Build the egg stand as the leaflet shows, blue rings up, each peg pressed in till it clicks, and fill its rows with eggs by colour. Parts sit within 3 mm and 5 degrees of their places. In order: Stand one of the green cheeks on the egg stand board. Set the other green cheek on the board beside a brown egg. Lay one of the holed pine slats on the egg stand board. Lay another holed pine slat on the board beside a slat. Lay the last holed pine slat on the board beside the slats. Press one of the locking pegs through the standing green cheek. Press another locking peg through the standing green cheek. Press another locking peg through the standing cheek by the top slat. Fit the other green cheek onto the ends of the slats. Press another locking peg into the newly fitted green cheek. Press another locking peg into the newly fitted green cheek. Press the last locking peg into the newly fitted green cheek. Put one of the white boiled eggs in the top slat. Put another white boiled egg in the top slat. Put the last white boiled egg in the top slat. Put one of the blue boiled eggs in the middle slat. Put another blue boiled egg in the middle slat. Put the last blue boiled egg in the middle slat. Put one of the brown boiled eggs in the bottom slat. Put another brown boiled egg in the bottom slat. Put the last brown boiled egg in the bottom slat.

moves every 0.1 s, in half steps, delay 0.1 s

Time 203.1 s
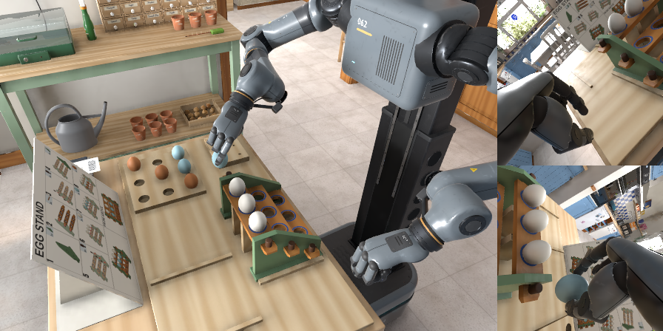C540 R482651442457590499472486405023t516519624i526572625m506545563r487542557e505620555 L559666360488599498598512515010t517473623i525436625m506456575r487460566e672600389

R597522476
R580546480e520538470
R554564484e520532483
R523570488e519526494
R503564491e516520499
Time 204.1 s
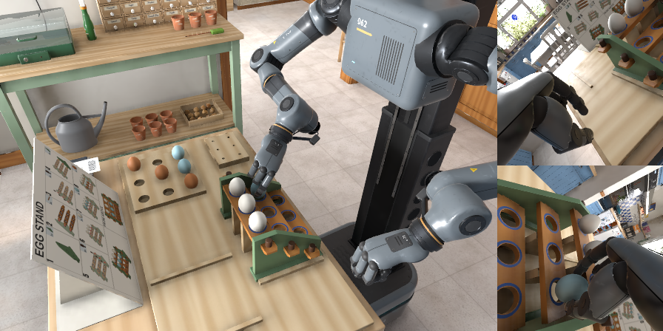C540 R505671434457590499473486405023t516519624i526572625m506545563r487542557e513633546 L559666360488599498598512515010t517473623i525436625m506456575r487460566e672600389

R501500502498500501500
hold
hold
R500502500
R500506500
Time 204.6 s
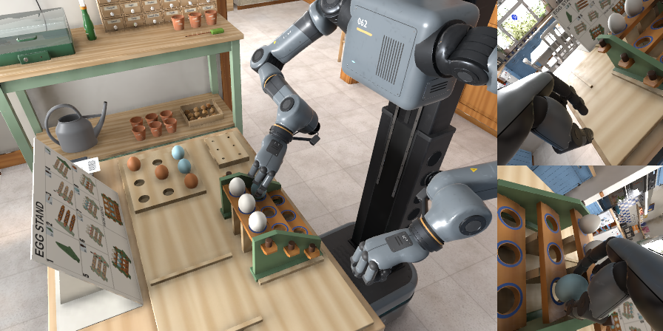C540 R505671434457590498473485405023t517519624i526572625m506545563r486543556e513633547 L560666361488599498598512515010t517473623i525436625m506456575r487460566e672600389

R500508500
R500506500
R500506500
R500506500
hold
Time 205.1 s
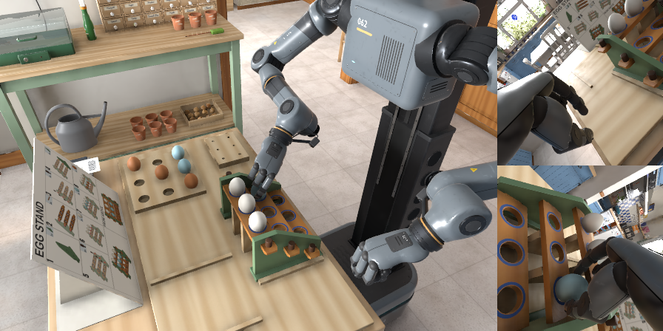C540 R505673434457590498473485405023t517519624i526572625m506545563r486543556e513634547 L560666361488599498598512515010t517473623i525436625m506456575r487460566e672600389

R501504502
hold
hold
R500496500
R498492501
R498494501
